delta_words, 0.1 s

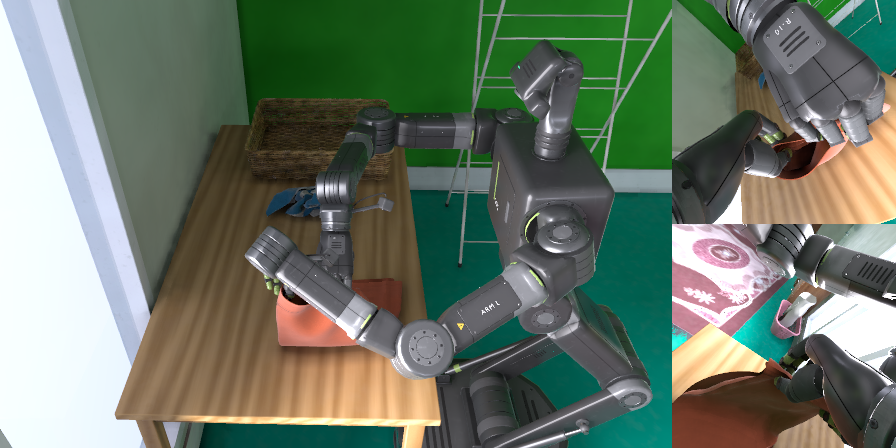R 13 854 842, 0 100 -4, -2 -4 -100, 4, tips 16 40 123, 21 59 126, 4 59 125, -13 54 122, -28 55 110. L -96 853 844, 0 100 -4, -1 -4 -100, 0, tips 17 -46 121, 20 -61 126, 4 -58 124, -13 -54 122, -28 -56 109. Base. Camera 1080, 0 62 78, 100 0 0

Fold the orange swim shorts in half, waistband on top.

R down 4 away 19 tipnear 1 close 4t503528487i498480492m501491496r500499499l500500500 L down 5 away 19 tipnear 1t502479489i500520493m500506497r500500500l500500500 B500500500
